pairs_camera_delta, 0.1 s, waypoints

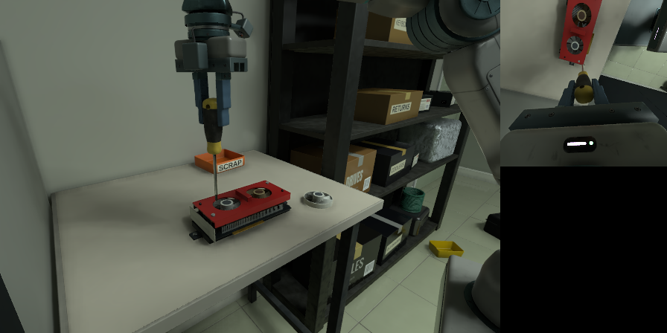R -62 -84 445, 1 94 35, 85 18 -50, 31. Base. Camera 332, 0 -94 -35

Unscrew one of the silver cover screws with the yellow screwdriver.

position x=+0 y=-1 z=-1 rotation rx=-0.1 ry=+18.8 rz=+7.0 grip=-31 | base forward=-1 left=+0 turn_left=+0.0
